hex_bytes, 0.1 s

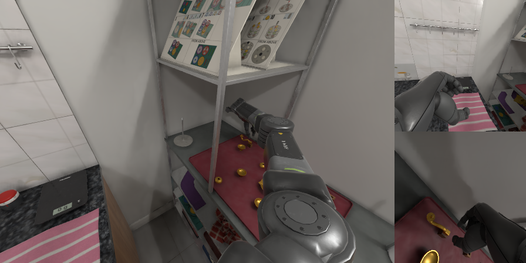R 329 498 710, 17 95 -25, 82 0 57, 11, tips 15 28 124, 15 65 126, 6 43 74, -10 40 66, -21 39 60. L -438 218 -116, 42 71 56, 65 20 -74, 40, tips 15 -20 124, 21 -74 125, 4 -74 125, -12 -75 122, -27 -77 109. Base. Head -47 33. Camera 584, 1 56 83, 100 -1 0

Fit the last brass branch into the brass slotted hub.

81980183A800800800E3C800800800800800800800800800800800800800800800800800800800800800964800800800800800800800800800800800800800800800800800800800800
